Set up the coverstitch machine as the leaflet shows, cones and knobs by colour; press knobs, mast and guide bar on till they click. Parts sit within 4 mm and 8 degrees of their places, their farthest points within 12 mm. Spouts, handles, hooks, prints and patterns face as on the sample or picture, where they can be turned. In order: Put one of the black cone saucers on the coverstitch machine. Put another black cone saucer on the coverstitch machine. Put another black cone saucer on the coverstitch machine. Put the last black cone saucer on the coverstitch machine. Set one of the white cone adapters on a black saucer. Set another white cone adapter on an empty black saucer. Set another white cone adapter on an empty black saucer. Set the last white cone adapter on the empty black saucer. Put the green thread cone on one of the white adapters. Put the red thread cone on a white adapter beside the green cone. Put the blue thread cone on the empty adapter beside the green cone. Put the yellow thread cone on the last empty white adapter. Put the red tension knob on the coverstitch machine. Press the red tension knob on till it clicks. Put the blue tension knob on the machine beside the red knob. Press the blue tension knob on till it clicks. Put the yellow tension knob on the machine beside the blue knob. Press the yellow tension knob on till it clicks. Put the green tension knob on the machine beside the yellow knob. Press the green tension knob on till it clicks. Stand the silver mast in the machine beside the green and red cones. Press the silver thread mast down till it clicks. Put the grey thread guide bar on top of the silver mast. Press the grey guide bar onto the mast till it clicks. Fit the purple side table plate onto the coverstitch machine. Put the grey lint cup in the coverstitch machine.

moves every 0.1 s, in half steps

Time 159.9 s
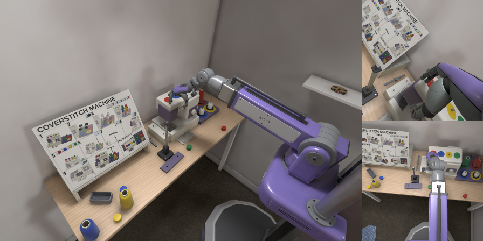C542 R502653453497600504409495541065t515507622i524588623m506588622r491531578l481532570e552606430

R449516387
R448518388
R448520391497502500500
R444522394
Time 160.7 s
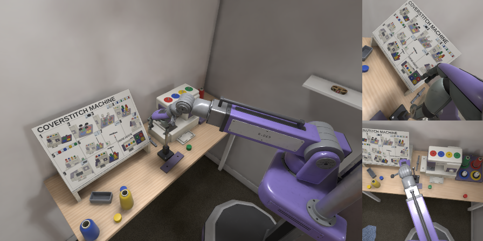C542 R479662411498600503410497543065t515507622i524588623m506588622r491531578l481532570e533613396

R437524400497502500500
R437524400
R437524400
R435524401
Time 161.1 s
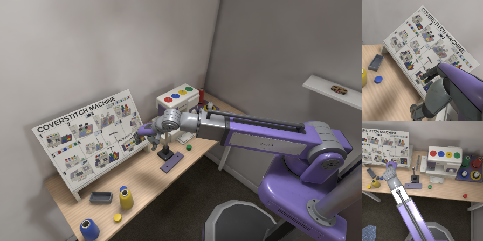C542 R467667391498600502410497544065t515507622i524588623m506588622r491531578l481532570e521617380

R435524401499500498500
R434524399499502498500
R435524398
R437524400
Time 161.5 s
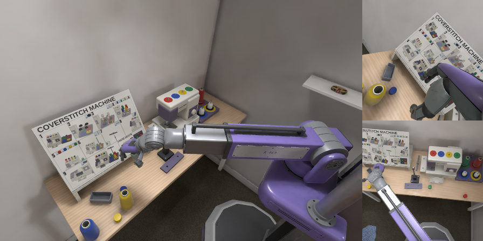C542 R453672371500600502411499545065t515507622i524588623m506588622r491531578l481532570e507621363

R435524398498500501500
R435524401
R434524399497502500500
R435526398
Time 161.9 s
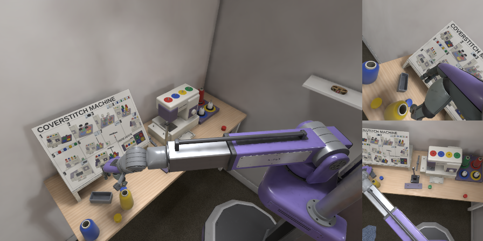C542 R440677351500600502411499546065t515507622i524588623m506588622r491531578l481532570e494625347

R435526398
R435526401498500501500
R435528401
R437534404497502500500
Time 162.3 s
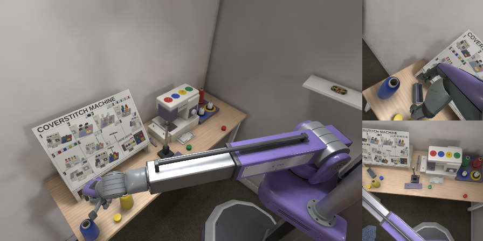C542 R427683331500600501411500546065t515507622i524588623m506588622r491531578l481532570e480630329

R444538412
R459542435
R476542463
R492528483498500501500
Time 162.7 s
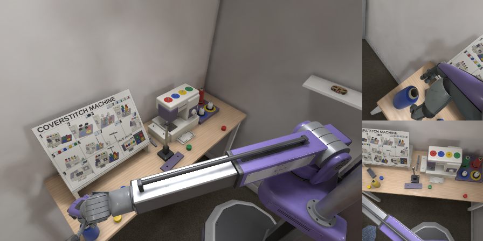C542 R420692320501600500412500547065t515507622i524588623m506588622r491531578l481532570e470638317

hold
hold
hold
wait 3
R501498504
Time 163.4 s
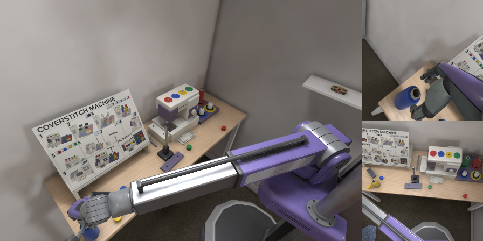C542 R420692319500600500412500547065t515507622i524588623m506588622r491531578l481532570e470639317

hold
hold
hold
R503510500
R504526499
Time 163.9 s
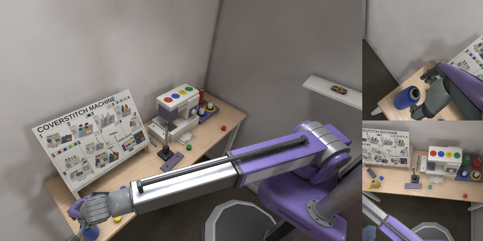C542 R420693320500600500412500547065t515507622i524588623m506588622r491531578l481532570e470639317

R504538499
R503540500
R501534502
R501528502t500501500i500496500m500498500
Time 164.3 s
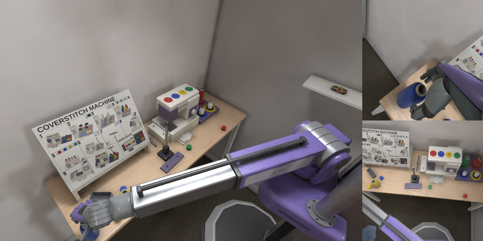C542 R420701320500600500412500547065t515507622i524588623m506588622r491531578l481532570e470646317

R503518500t500505500i500493500m500495500
R503510500t500508500i500490500m500491500
Rt500510500i500489500m500489500
Rt500509500i500498500m501489500
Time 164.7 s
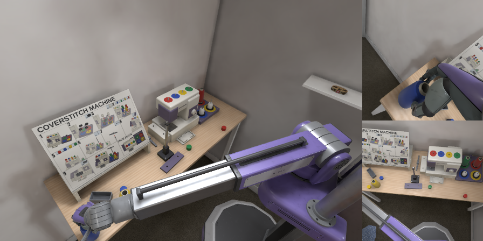C542 R420704319500600500412500547050t515514622i524578623m506579623r491531578l481532570e470649317

Rt500499500i500501500m501496500
Rt500500499i499497500m500499500r500500499
Rt501509499i499492500m499495499r501499496l501500498
R502486503t501519497i499489499m499492498l502499496
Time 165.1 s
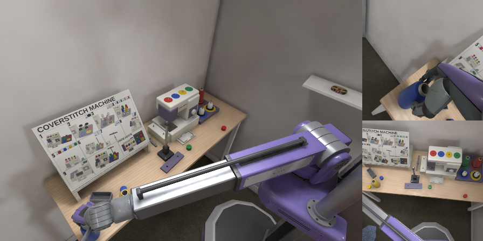C542 R420704319500600500412500547049t515513622i524577623m506577623r491531578l482532570e470649317

R504462505t502520496i499490499m500491497r500499496
R511436517t502523495i499487498m500489497r500499496l502500496
R525418539m500488497r500499496l501499496
R540412560t501522495i499486498r500499496l501499496
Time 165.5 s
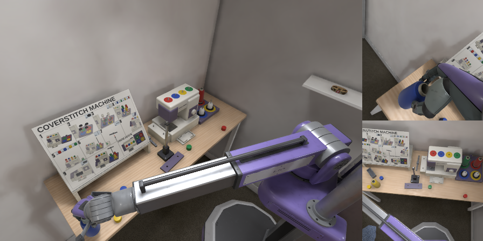C542 R422694323500600500412500547046t515515622i524576623m506576622r492530573l483531564e473640320

R550414573i499487498r500499496l501499496
R554418582t501522495r500499496l501500496
R557422585r500499496
R558426587r500499496l500500498
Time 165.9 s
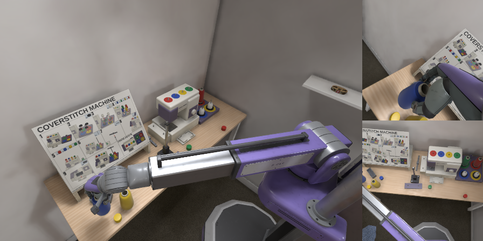C542 R432678338500600500412500547046t515514622i524575623m506575623r492529569l484530559e483626334

R562430586m500489498r500500496l500500498
R566436588
R568440589
R570444590t502522495r500500497
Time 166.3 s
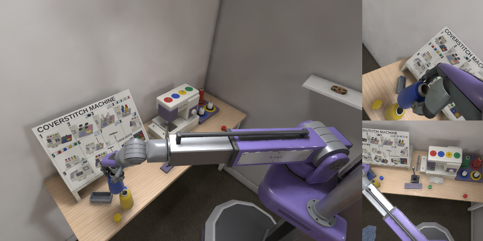C542 R444666355500600500412500547046t515514622i524575623m506575623r492528566l483530557e495616349

R573444590
R575446589
R574446587
R575446589
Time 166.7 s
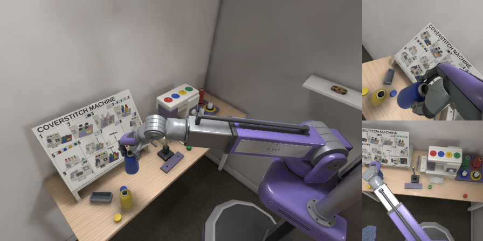C542 R458655372500600500412500547046t515514622i524575623m506575623r492528565l483530556e509607363

R575448589
R575448589
R574448587
R576446588
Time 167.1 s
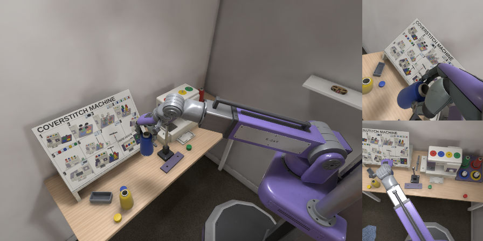C542 R472645390500600500412500547046t515514622i524575623m506575623r492528565l483530556e523599377

R575446586
R576448588
R578450589
R577456592
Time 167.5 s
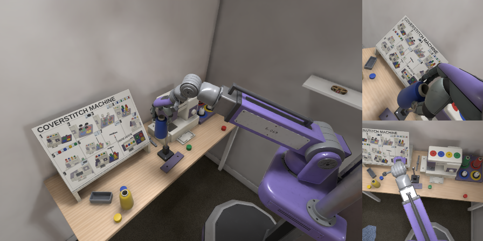C542 R486635407500600500412500547046t515514622i524575623m506575623r492528565l483530556e536592391

R577464595
R575476599
R575488602500498500500
R572500604
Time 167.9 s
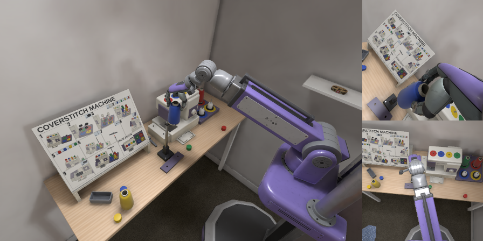C542 R501631426500600499411500546046t515514622i524575623m506575623r492528565l483530556e549588406

R569512604502498499500
R569520604
R572526601
R572528598
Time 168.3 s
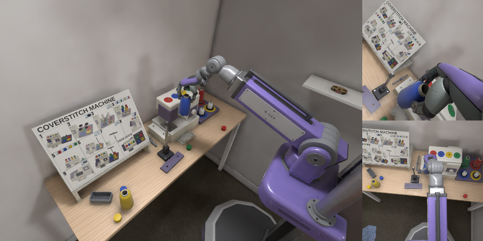C542 R514634446500600499411500545046t515514622i524575623m506575623r492528565l483530556e559591422

R575530596
R576532593
R578536589
R579538588500502500500
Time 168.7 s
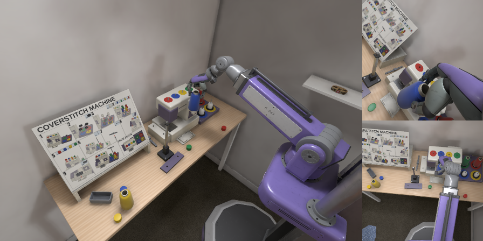C542 R528641464500600500411500545046t515514622i524575623m506575623r492528565l483530556e571597437

R579538588
R580536589502502499500
R579536591502502499500
R574536592
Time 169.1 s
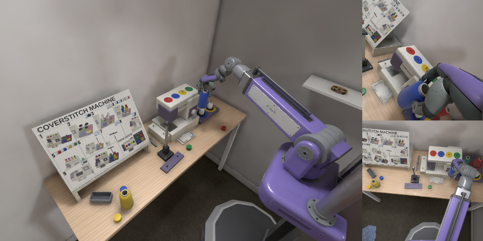C542 R543649482500600499411500546046t515514622i524575623m506575623r492528565l483530556e582603451

R568538597
R555542602
R537544606
R518548608
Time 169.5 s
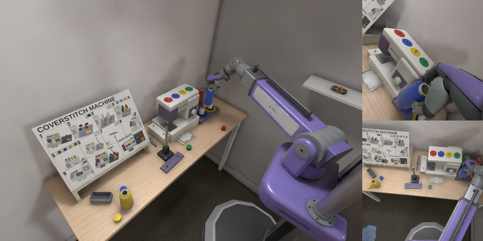C542 R554657502500600499411500546046t515514622i524575623m506575623r492528565l483530556e590609469

R499554605
R487556587
R484556558
R488542527
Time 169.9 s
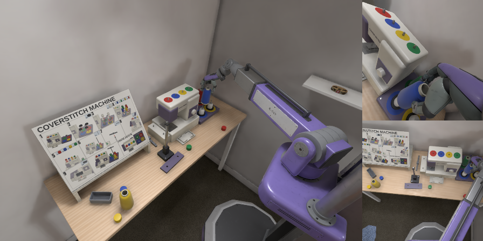C542 R553668519500600499411501546046t515514622i524575623m506575623r492528565l483530556e588618486

R496520508
hold
Rt503522495i498488499m499489496
R499496498
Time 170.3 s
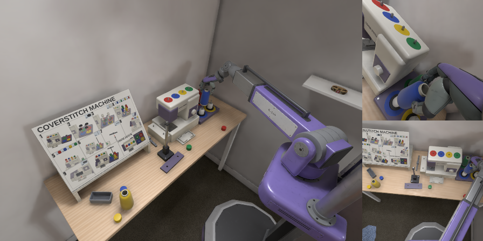C542 R553671520500600500411500546046t516514622i524575623m506575623r492528565l483530556e588621487

hold
hold
R500498497
hold
R500498497t500522495
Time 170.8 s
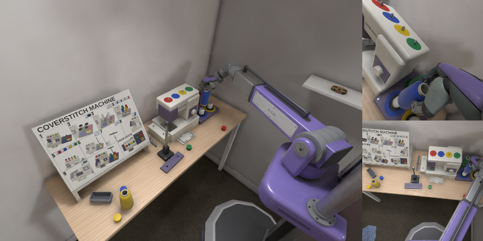C542 R552671520500600500411500546046t517514622i524576623m506575622r492528565l483530556e587621487

hold
hold
R498516501499500498500
R495534504496500498500
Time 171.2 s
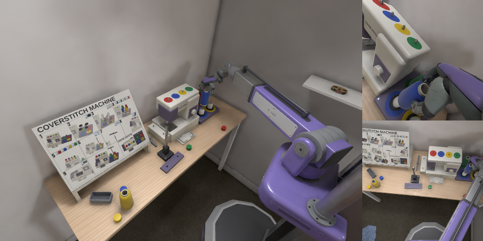C542 R552673520501600499411501546046t516514622i524576623m506575623r492528565l483530556e587621487

R497554502
R499564498
R500568497t499522495i499488498
R502562499
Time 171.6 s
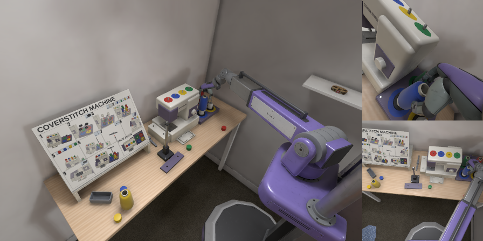C542 R551686520501600498411502546046t515514622i524575623m506575623r492528565l483530556e586631488

R502552499
R502540499t500517497i499491499m500492498
R502524499t501506499i500497500m500497499r500500499
R500510500t501500500i500501500m500501500r500500501
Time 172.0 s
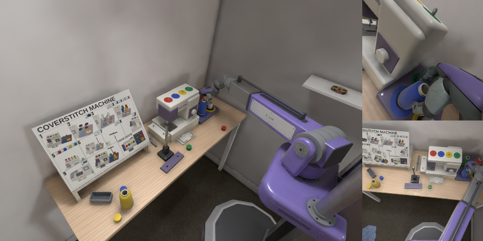C542 R551693520501600498411502546047t515514622i524576623m506576623r492528565l483530556e586639488

Rt501499500r499500500
Rt500499500i500501500r500500499
Rt500499500m500501500r500500499
Rt500497500i500503500m500503500
Rt500493499i500508500m500508500r500500503l500500502
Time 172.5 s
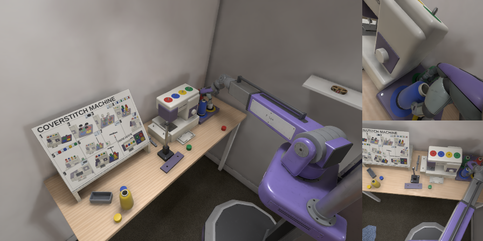C542 R551694520501600498411502546051t515512622i524578623m506578623r492528565l483530557e586639488

Rt500494499i500508500m500508500l499500508
R502498499t500498500r499502507l499500507
Rt500502500r499502506l499502510
R503500498m501501500r499501505
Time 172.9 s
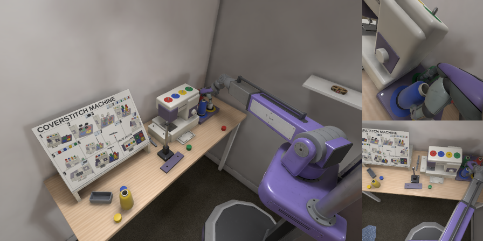C542 R551694520501600498411502546064t515507622i524586623m506586623r492529572l482531564e586639488

Rr500501503l500501505
R502498499t500501500r500501503l500501503
hold
Rr500501502l501501502
R502488499
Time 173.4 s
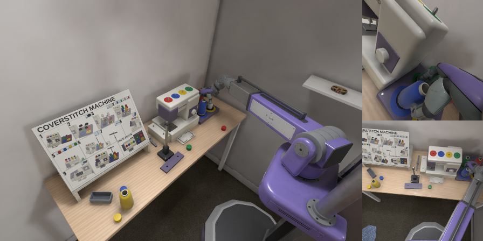C542 R552694520501600498411502546062t515509622i524586623m507586623r491531577l482532570e586639488

R502472499
R502446499t500498500i500502500m500502500l500500501
R500422497500502500500
R499402488
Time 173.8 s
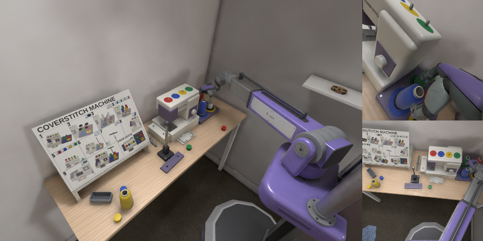C542 R552685520501600498412502547064t515508622i524588623m507587623r492532578l482532570e586631488

R496390475500504500500
R490386462501506502500
R485388451501506502500
R476402443501506502500
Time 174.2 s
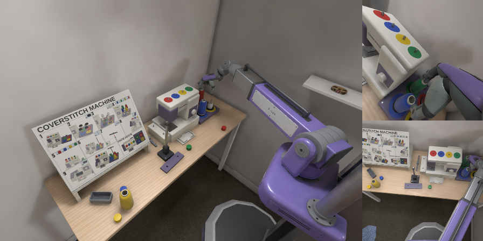C542 R550663514500600499413501550065t515508622i524588623m507588623r492532578l482532571e585614481

R465424433
R454448419498502501500
R444468406498502501500
R437482400
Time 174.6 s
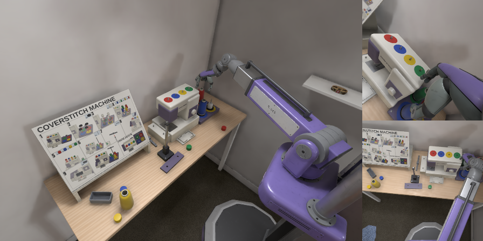C542 R541652499500600499414501552065t515508622i524588623m507588623r492532578l482532571e579604466

R434494397500502500500
R433500395500502500500
R433502395
R431504396500502500500
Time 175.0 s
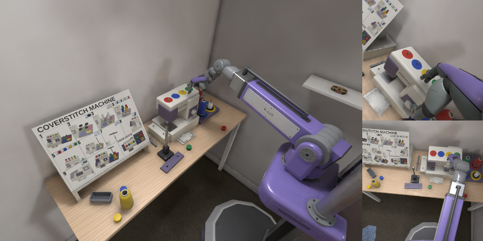C542 R528651479500600499415501553065t515508622i524588623m507588623r492532578l482532571e569604448

R433506398
R433508398
R433510398
R430512398498502501500
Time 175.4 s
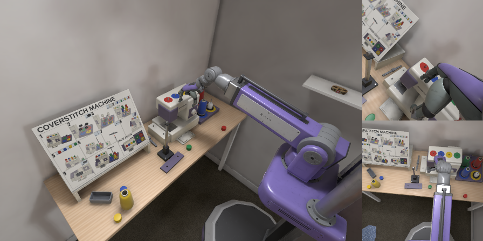C542 R515653459501600500416501554065t515508622i524588623m507588623r492532578l482532571e558606430

R428514399
R428516402
R427518404
R427520404
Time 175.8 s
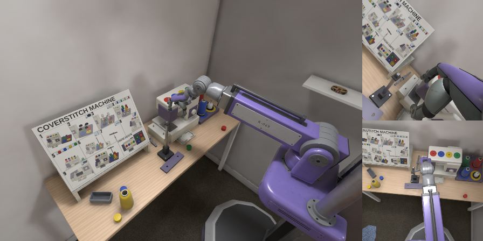C542 R500656439501600499416501555065t515508622i524588623m507588623r492532578l482532571e547608415

R429522403501502502500
R433524402
R435526401
R438528399498500501500
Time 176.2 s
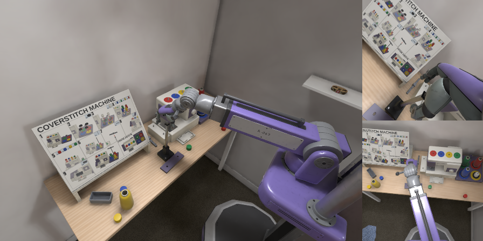C542 R487661420501600500417500556065t515508622i524588623m507588623r492532578l482532571e535612399

R440532397
R445536398498502501500
R445536398
R447536397
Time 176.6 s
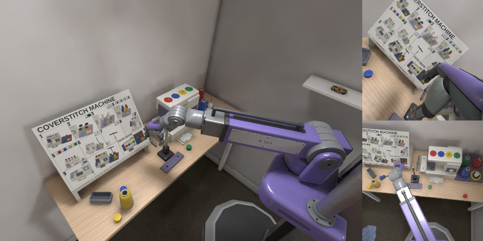C542 R475668400500600500418500557065t515508622i524588623m507588623r492532578l482532571e525618383

R445536398
R445538398500502500500
R447538397
R447538397498502501500
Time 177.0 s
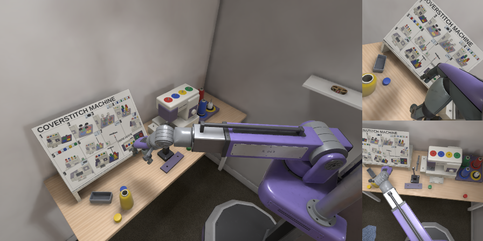C542 R464676379501600501418500557065t515508622i524588623m507588623r492532578l482532571e514624366

R448540398498502501500
R448542401
R450548404
R457550419
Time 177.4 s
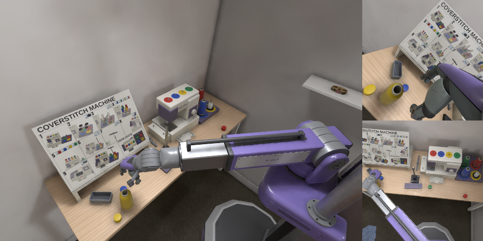C542 R454685359500600500419500558065t515508622i524588623m507588623r492532578l482532571e503632349

R472550445
R486538473498502501500
R497520490
hold
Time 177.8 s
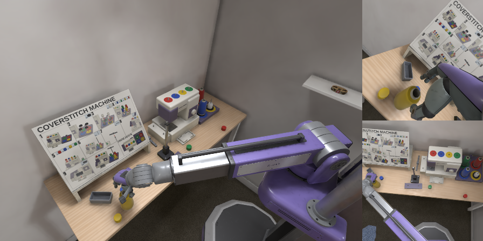C542 R449693352500600500419500559065t515508622i524588623m507588623r492532578l482532571e499639342

R501498502
hold
R501498502
hold
R502496503
hold
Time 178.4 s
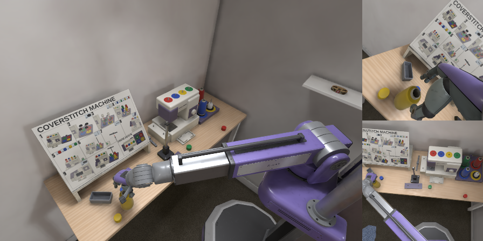C542 R449693352500600500419500559065t515508622i524588623m507588623r492532578l482532571e499639343

hold
hold
R504512502
R506526501500498500500
R504536499
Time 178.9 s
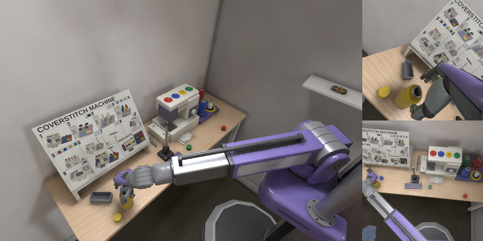C542 R450696352500600500419500558065t515508622i524588623m507588623r492532578l482532571e499641343

R503540500
R501536502
R501528502t500501500i499501500m500498500
R503518500t500505500i499497500m500495500
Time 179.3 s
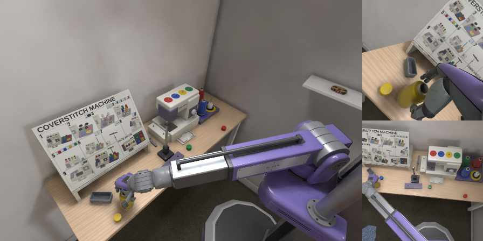C542 R450703352500600500419500558065t515508622i524588623m507587623r492532578l482532571e499647343

R503508500t500508500i500494500m500491500
Rt500511500i500491500m500489500
R501498502i500490500m500489500
Rt500503500i500489500m499500500
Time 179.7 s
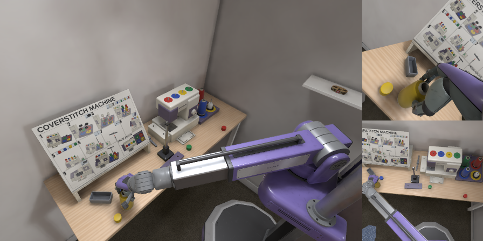C542 R450704352500600500419500558048t515515622i524578623m507578623r492532578l482532571e499648343

Rt500499500i500501500m500498500r500500499l501500500
Rt501508498i499500500m500495498r500499496l501500497
R503486500t502518496i499496499m500490497l502499496
R504464502i499492499r500499496
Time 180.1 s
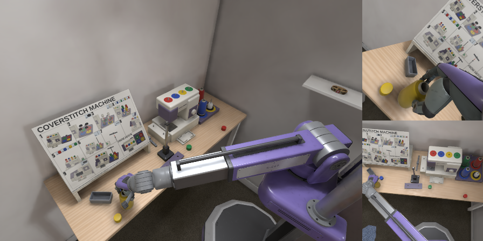C542 R450702352500600500419500558046t516517622i523579623m506577622r492531575l483532567e499648343

R513436513t501520496i499488499m499486498r500499496l502499496
R529416533r500499496l501499496
R546408553m500487497r500499496l501499496
R556410565t501521495r500499496l501499496
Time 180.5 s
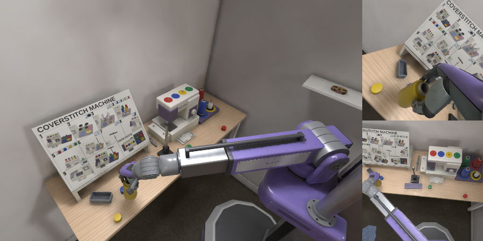C542 R456687359500600500419500558045t515516622i523577623m506575623r492530571l483530562e504635348

R560416570r500499496l501500497
R561416571r500499496l501500497
R561418571r500499496
R561418574503502500500
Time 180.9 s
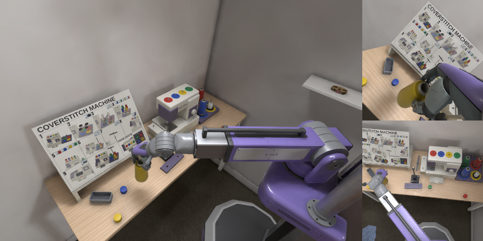C542 R467671373500600500419500558045t515516622i523577623m506575623r492528567l484530559e516622359

R561420574r500500496l500501499
R561420574
R559420576
R558420577
